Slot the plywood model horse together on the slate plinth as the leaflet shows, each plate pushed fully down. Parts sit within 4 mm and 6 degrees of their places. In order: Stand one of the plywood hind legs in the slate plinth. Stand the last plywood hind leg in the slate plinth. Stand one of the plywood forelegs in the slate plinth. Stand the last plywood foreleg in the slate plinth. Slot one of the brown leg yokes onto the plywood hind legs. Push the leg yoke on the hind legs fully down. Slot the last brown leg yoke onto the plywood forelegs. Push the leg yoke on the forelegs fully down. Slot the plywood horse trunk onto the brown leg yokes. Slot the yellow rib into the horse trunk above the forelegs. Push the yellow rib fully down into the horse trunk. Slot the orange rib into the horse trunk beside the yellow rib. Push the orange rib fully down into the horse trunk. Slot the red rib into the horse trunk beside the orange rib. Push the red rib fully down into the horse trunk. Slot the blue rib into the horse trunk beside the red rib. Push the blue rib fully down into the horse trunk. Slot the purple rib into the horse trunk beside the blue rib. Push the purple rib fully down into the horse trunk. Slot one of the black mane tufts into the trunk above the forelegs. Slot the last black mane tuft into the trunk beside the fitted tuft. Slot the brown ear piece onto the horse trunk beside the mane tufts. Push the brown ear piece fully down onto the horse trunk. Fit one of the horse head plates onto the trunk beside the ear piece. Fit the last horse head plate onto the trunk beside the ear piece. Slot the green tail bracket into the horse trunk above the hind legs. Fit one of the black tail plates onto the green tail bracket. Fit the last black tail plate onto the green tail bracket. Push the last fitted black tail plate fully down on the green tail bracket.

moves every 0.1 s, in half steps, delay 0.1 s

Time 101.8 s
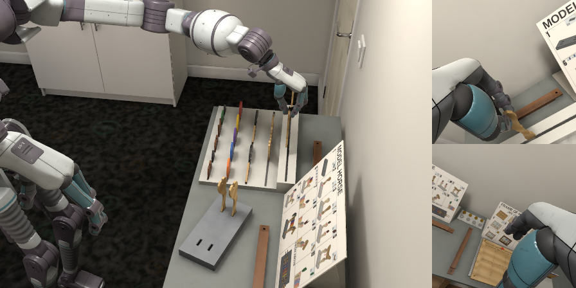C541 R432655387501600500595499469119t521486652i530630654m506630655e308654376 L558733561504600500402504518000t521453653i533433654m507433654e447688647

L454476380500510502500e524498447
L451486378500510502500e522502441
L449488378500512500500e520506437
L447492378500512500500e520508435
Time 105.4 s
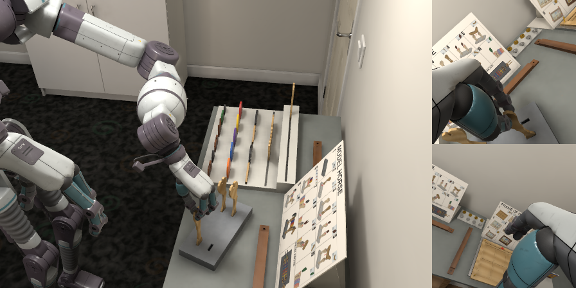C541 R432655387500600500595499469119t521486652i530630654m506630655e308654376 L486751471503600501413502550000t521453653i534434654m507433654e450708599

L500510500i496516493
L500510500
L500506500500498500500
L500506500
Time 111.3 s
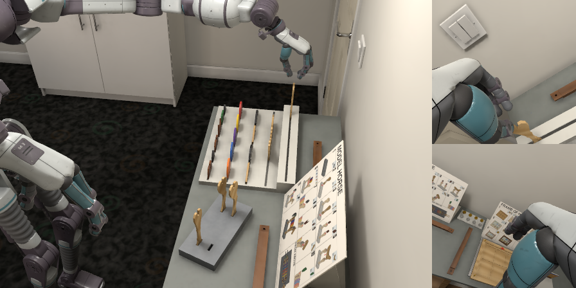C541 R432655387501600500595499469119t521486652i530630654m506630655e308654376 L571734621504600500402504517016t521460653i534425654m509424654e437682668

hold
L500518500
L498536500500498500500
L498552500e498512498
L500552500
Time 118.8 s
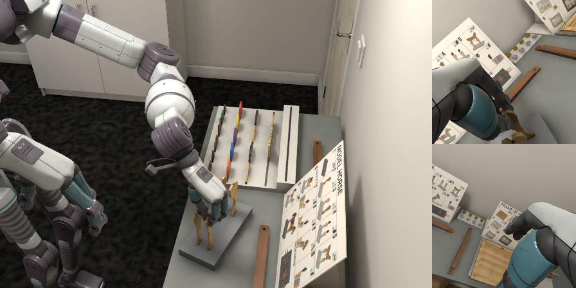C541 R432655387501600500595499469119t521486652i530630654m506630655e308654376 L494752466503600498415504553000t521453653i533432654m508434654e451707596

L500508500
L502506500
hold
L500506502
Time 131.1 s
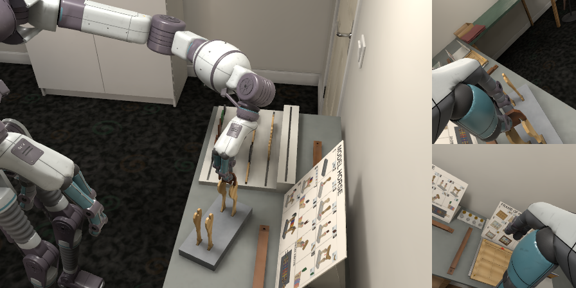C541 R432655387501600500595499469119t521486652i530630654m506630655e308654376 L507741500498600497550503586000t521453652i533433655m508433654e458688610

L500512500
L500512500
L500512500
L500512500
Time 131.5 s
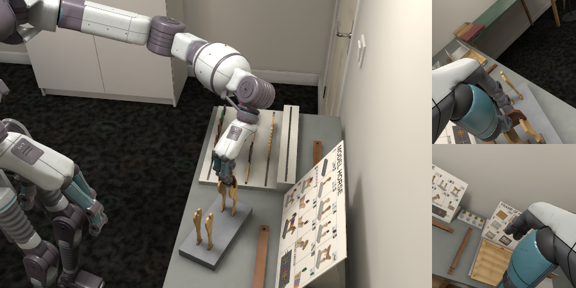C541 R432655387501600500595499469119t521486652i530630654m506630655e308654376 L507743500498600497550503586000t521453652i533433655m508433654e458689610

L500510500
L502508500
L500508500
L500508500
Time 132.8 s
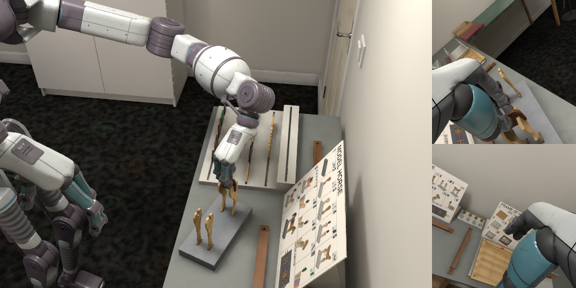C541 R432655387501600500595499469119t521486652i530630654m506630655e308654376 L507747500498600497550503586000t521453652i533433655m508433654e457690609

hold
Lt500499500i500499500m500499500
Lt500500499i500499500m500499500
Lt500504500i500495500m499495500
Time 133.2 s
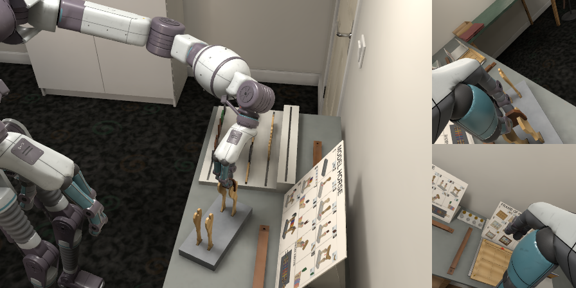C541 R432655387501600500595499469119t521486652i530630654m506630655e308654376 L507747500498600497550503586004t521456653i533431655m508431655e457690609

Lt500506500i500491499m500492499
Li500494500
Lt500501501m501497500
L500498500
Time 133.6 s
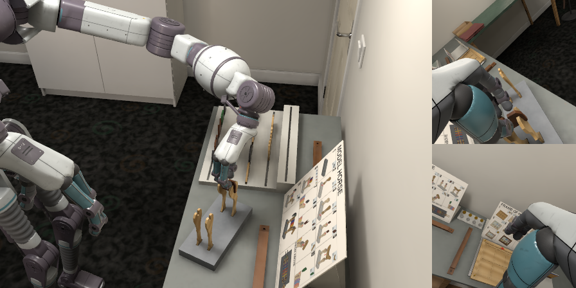C541 R432655387501600500595499469119t521486652i530630654m506630655e308654376 L507747500498600497550503586016t521461653i533424654m508424654e457690609

L500492500
L500488500
L500488500
L500490502
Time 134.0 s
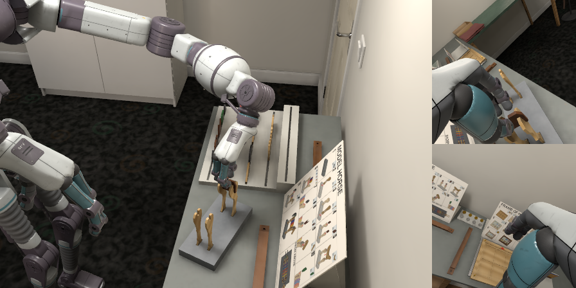C541 R432655387501600500595499469119t521486652i530630654m506630655e308654376 L507745500498600497550503586016t521460653i533424655m508424654e457690610

L502488502
L504490504
L504492506
L506498510
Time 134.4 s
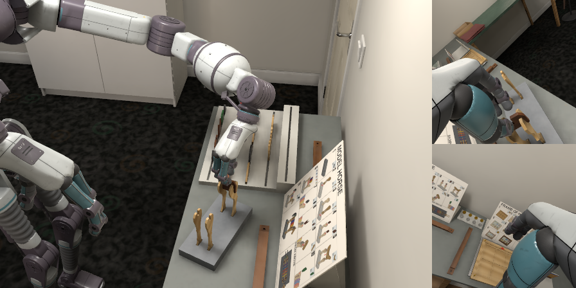C541 R432655387501600500595499469119t521486652i530630654m506630655e308654376 L507743500498600497550503586016t521460653i533424655m508424654e458689610

L506498510
L506500510
L506502508
L506504508
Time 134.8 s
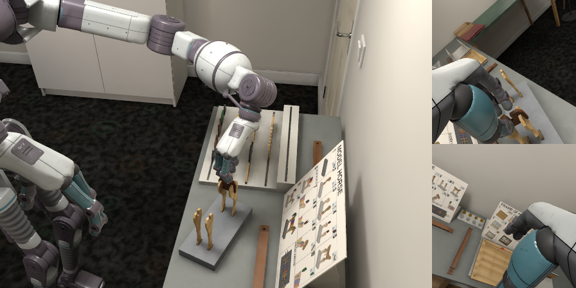C541 R432655387501600500595499469119t521486652i530630654m506630655e308654376 L508743502498600497550503586016t521460653i533424655m508424654e458688611

L504506506
L502506504
L502508502
L500508502
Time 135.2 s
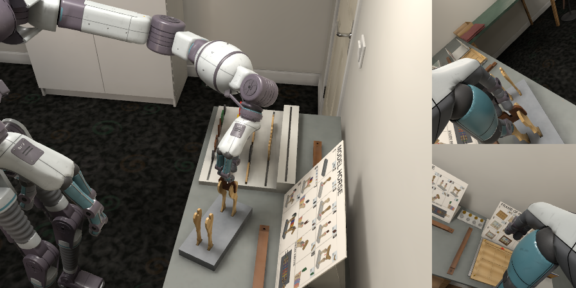C541 R432655387501600500595499469119t521486652i530630654m506630655e308654376 L509744503498600497550504586016t521460653i533424655m508424654e458689611

L500510500
L500500500i501500500
hold
Lm501500500
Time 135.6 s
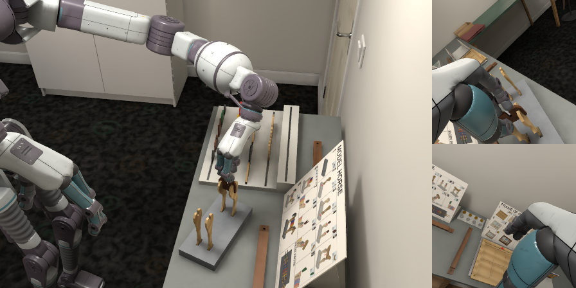C541 R432655387501600500595499469119t521486652i530630654m506630655e308654376 L509744503498600497550504586016t521460654i533424655m508424654e457689611

hold
hold
hold
L498472506500498500500
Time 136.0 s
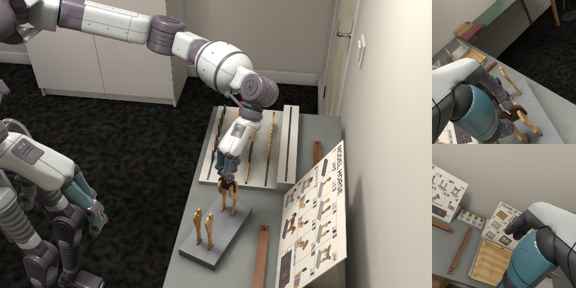C541 R432655387501600500595499469119t521486652i530630654m506630655e308654376 L510744504498600497550504586016t521460654i534424655m509424654e457689611

L497448518500492500500i499500500
L496442548500476500500
L489464576500462500500
L487488591498454500500e467496631
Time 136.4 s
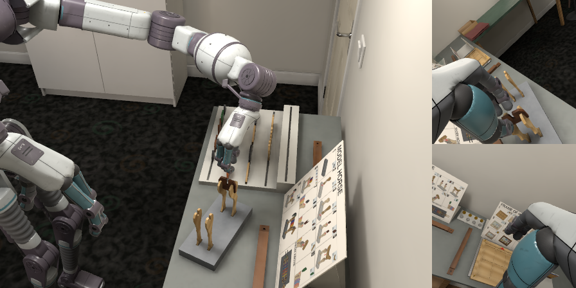C541 R432655387501600500595499469119t521486652i530630654m506630655e308654376 L509736507499600497544503590016t521460654i533424655m509424654e457686618

L487498587498450500500
L489510580498450502500
L489514572500450502500
L490514566500450500500
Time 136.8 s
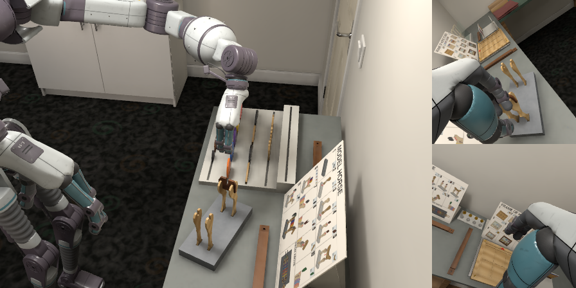C541 R432655388501600500595499469119t521486652i530630654m506630655e308654376 L506735525500600497511503599016t521460654i533424655m509424654e450686644

L490514566500450500500
L490516566498452500500
L490518566500452500500e455484574
L490518562500450500500e456482566
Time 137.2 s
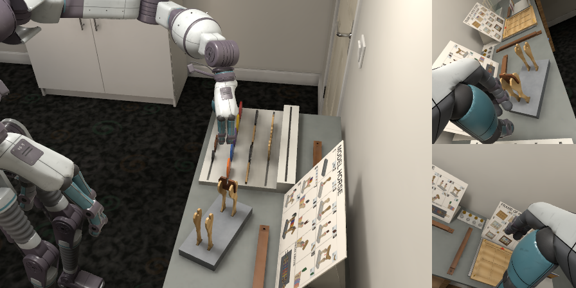C541 R432655387501600500595499469119t521486652i530630654m506630655e308654376 L505738538501600497476503597016t521460654i533424655m509424654e440684661

L490518562500450500500
L490522562500450500500
L490522562500450500500
L490522562500450500500
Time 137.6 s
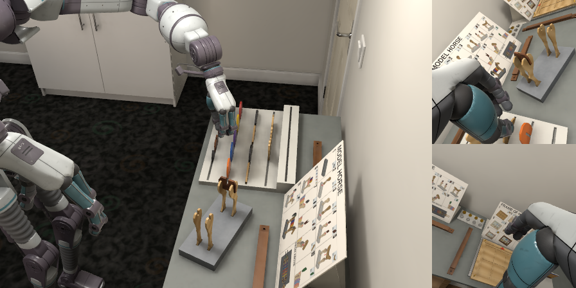C541 R432655387501600500595499469119t521486652i530630654m506630655e308654376 L503741551502600497444503583016t521460654i533424655m509424654e431681674

L490524564502452498500
L490528566502452498500
L490530566502450500500
L491534570500450500500
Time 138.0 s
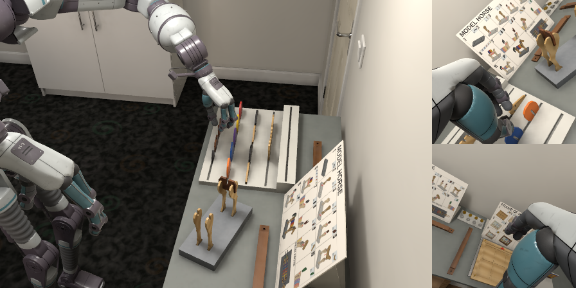C541 R432655387501600500595499469119t521486652i530630654m506630655e308654376 L501746565503600498419504559016t521460654i533424655m509424654e423682682

L491542570500450500500
L491558570502454500500e473506521
L490570564502460500500e480510513
L494570544502474500500
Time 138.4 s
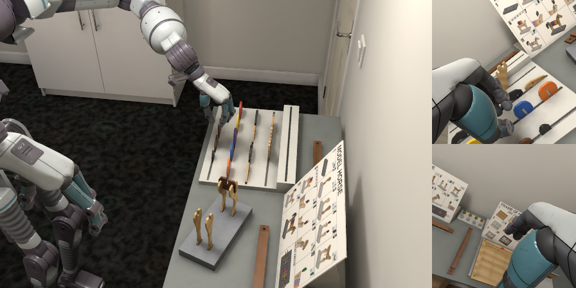C541 R432655387501600500595499469119t521486652i530630654m506630655e308654376 L499754579504600499404504528016t521460654i533424655m509424654e416683687

L497560520
L500534504
hold
hold
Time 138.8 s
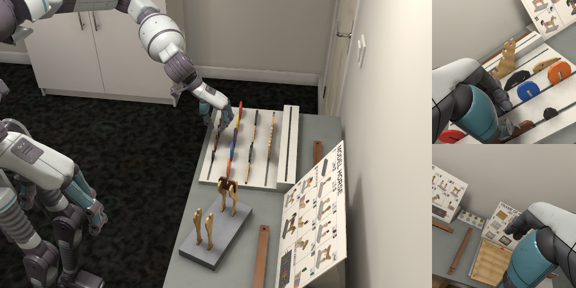C541 R432655387501600500595499469119t521486652i530630654m506630655e308654376 L498766585504600500402504517016t521460654i533424655m509424654e414685688

hold
hold
hold
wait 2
L498516502
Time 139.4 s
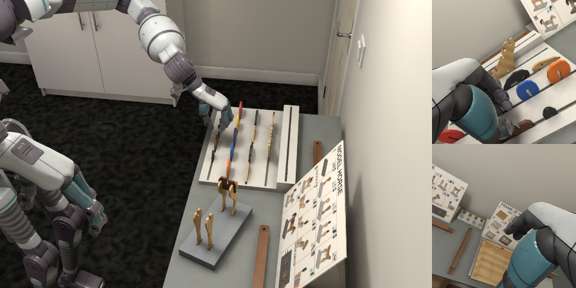C541 R432655387501600500595499469119t521486652i530630654m506630655e308654376 L498766585504600500402504517016t521460654i533424655m509424654e414686688

L498534502
L498550502
L500552500
L500546500
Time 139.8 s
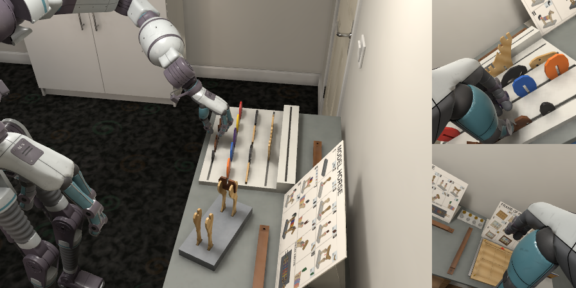C541 R432655387501600500595499469119t521486652i530630654m506630655e308654376 L497772585504600500402504517016t521460654i533424655m509424654e414688687

L500536500
L500518500500500500500
hold
L500500500
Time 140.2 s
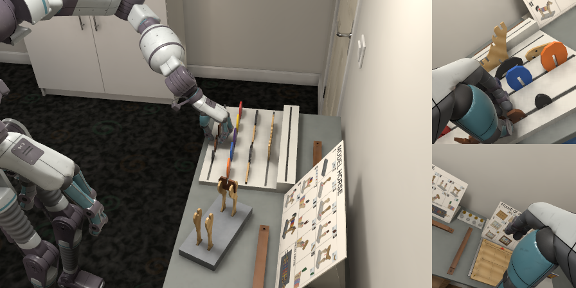C541 R432655387501600500595499469119t521486652i530630654m506630655e308654376 L498779585504600500402503517016t521460654i533424655m509424654e414691686

hold
Lt501497500i501502500m500502500
L500504500t501494500i501505500m500505500
L500506500t500494500i500505500
Lt500494500i500505500m500505500
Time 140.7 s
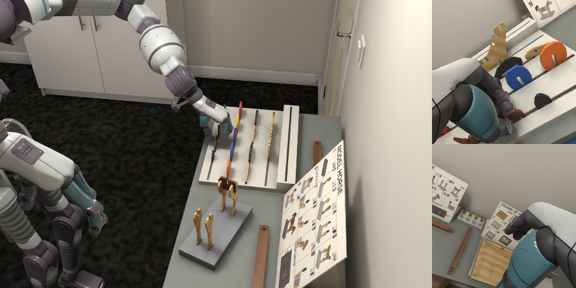C541 R432655387501600500595499469119t521486652i530630654m506630655e308654376 L498779585504600500402504517011t521457654i534426655m509426654e414692686

Lt500495500i500505500m500505500
Lt500499500m500505500
Lt501489496i499505498m499504498
Lt502477491i497509496m498508495
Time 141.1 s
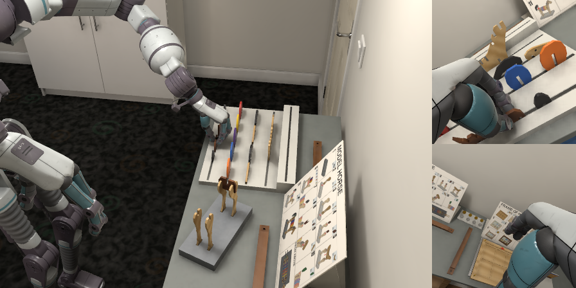C541 R432655387501600500595499469119t521486652i530630654m506630655e308654376 L498780585504600500402504517003t521454654i534431655m510431655e414692686

Lt504468486i497513494m498512493
Lt504471487i497514494m499513493
Lt504471487i497515494m499514493
L500496500
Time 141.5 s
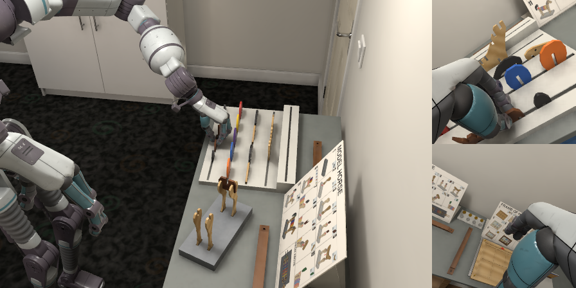C541 R432655387501600500595499469119t521486652i530630654m506630655e308654376 L498780585504600500402504517000t521451653i534431655m509431654e414692686

L500476500
L500452498
L499422486500508500500e506462510
L497404468500518500500
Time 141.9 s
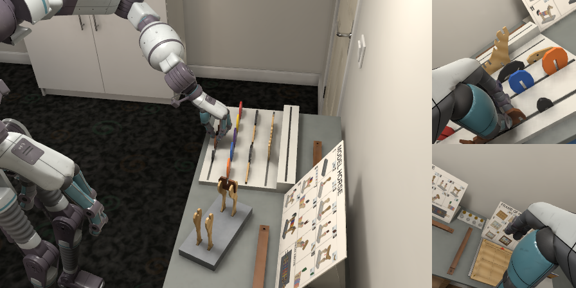C541 R432655387501600500595499469119t521486652i530630654m506630655e308654376 L497774585504600500402504518000t521451653i534431655m508431654e414690687

L496398440500534500500
L493412418500544502500
L494424404500550502500
L496436400500550502500
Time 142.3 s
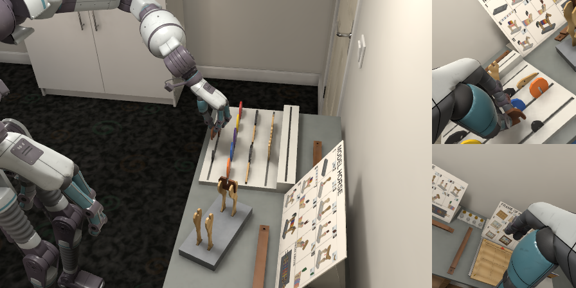C541 R432655387500600500595499469119t521486652i530630654m506630655e308654377 L496755572504600500409504541000t521451653i534431655m508431654e418684686

L494450400498550500500e548496458
L494456404498550500500
L495462408498552500500
L495462406498552500500
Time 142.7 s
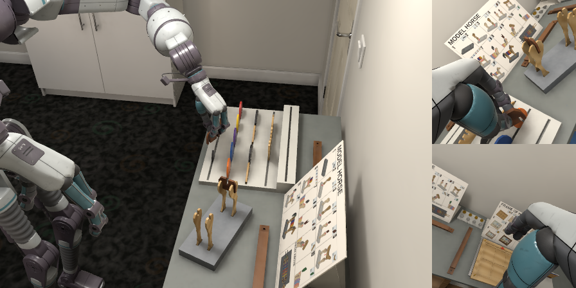C541 R432655387500600500595500469119t521486652i530630654m506630655e308654376 L495745552503600499428503570000t521451653i534431655m508431654e427683678

L495468408500550502500
L495472408500550502500
L495472408498550500500
L495472408498550500500e551498424
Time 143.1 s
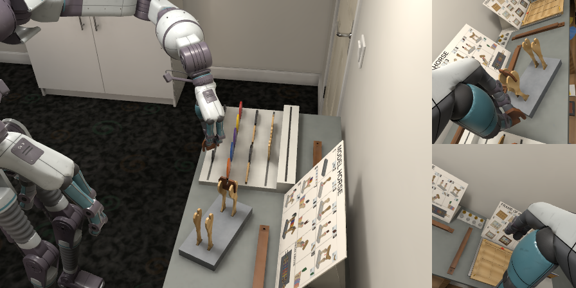C541 R432655387500600500595499469119t521486652i530630654m506630655e308654376 L494738534502600498458503591000t521451653i534431655m508431654e437683666

L493474408500550500500e551498416
L495474406500550500500e551500408
L492478404500550502500e548504400
L494478400500550502500e546504392
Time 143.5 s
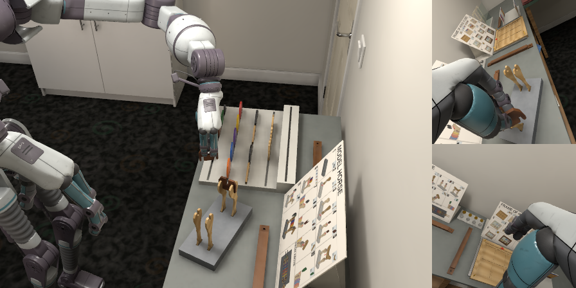C541 R432655387500600500595499469119t521486652i530630654m506630655e308654376 L493733515502600497492503600000t521451653i534431655m508431654e448683649

L494478396500550500500e542504380
L494478388498550500500e539500370
L492482380500550500500t503472488
L489492374500546500500
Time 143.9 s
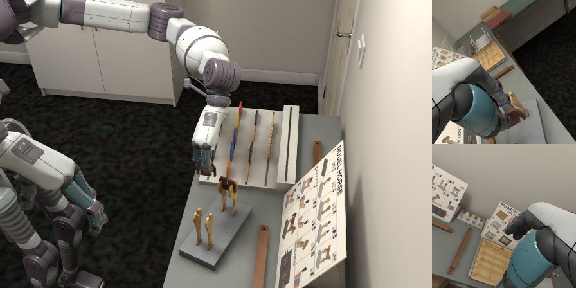C541 R432655387500600500595500469119t521486652i530630654m506630655e308654376 L491729493500600496527504596000t521451653i534431655m508431654e457684625

L492510378500536498500
L492534396500524498500e501506378
L496548436e495512426
L499546476e493516470
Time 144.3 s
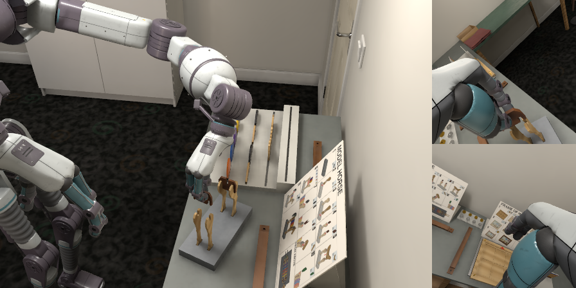C541 R432655387500600500595500469119t521486652i530630654m506630655e308654376 L490733470499600497549503587000t521451653i534431655m508431654e460685596

L500534502500500500500e496516498
hold
hold
hold
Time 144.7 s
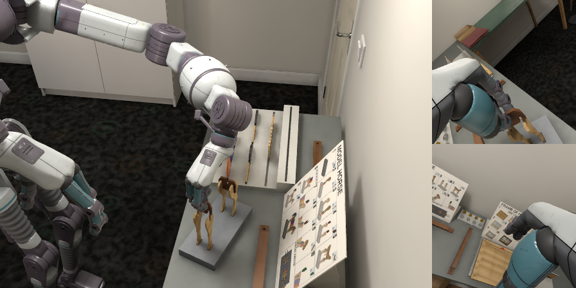C541 R432655388500600500595499469119t521486652i530630654m506630655e308654376 L490738470499600497549503587000t521451653i534431655m508431654e459687592

hold
hold
L500502500498500500500
L502504502496498502500
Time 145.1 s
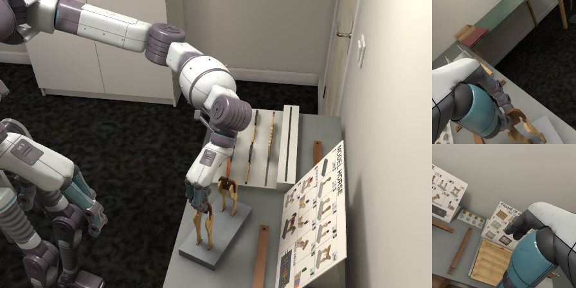C541 R432655387501600500595499469119t521486652i530630654m506630655e308654376 L490738469499600497549503587000t521451653i534431655m508431654e459687592

L500510502
L500512502
L500512500
L500512500
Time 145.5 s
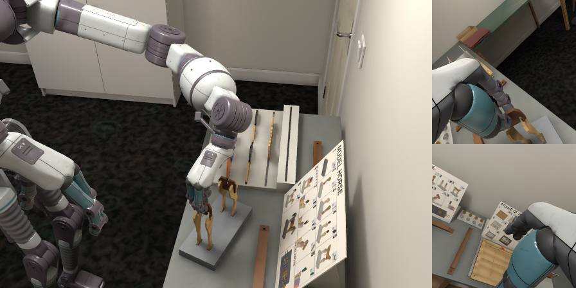C541 R432655387501600500595499469119t521486652i530630654m506630655e308654376 L490740469498600495549505587000t521451653i534432655m508431654e458689593

L500512500
L500512500
L500512500
L500512500
